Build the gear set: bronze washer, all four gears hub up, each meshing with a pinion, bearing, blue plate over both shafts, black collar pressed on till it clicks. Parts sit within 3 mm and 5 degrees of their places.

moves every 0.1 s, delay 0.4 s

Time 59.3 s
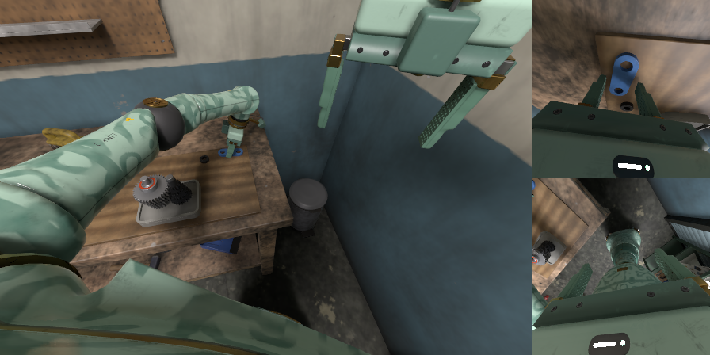C552 R534541299500600500595500469110e598500268 L465633386466594498504499400052e451559326

hold
L500499500500500500500
hold
L500497499
L499489498
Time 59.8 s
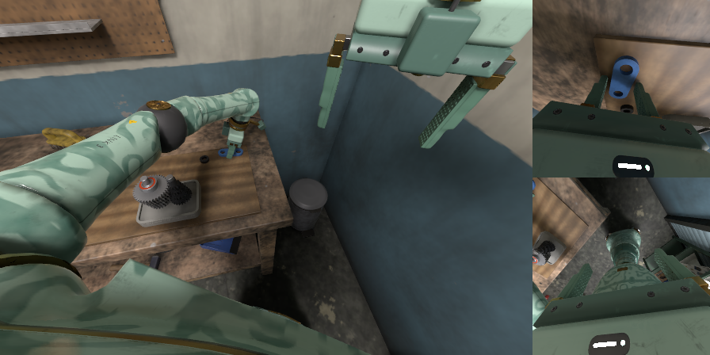C552 R534541299500600500595500469110e598500268 L465634386466594499504500400035e451559326

L498478496
L493467489500498500500e467475506
L486461480500497500500
L480461472499497500500
L478463467498496500500
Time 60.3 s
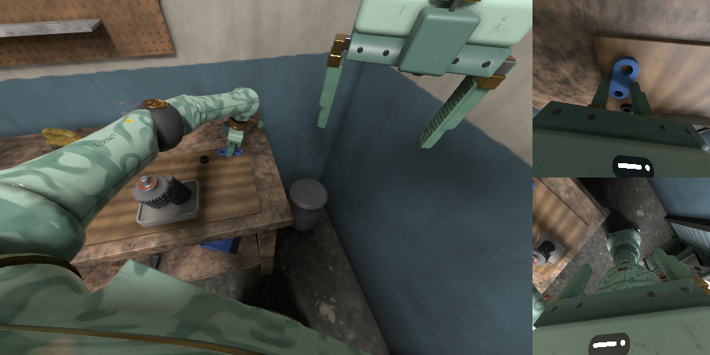C552 R534541299500600500595500469110e598500268 L465632386466594499504500400035e449558327

L477467465498496501500
L476470463499496501500
L475472462499496500500
L473474460499496500500
L473476459499496501500
